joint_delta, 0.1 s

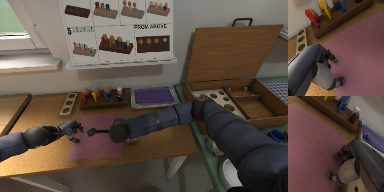R joints 64 13 -99 103 -156 85 -73, 465 47 15, 1 11 -99, 99 -12 0, 21, tips 16 22 124, 15 75 126, 7 43 74, -10 41 66, -21 39 60. L joints 75 64 -110 111 36 -33 73, 494 242 15, -4 -19 -98, -99 14 1, 25, tips 15 -18 124, 15 -74 125, 6 -43 74, -10 -40 66, -21 -39 60. Torso joints 664. Base. Head -12 46. Camera 127 -17 617, 68 -14 -72, -21 -98 0

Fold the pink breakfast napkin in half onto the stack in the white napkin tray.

R497499500491507491495480t501515501i501501500m500500500r500500500l501500500 L501495496493511502494501t500500500i500498500m500500500r500500500l500500500
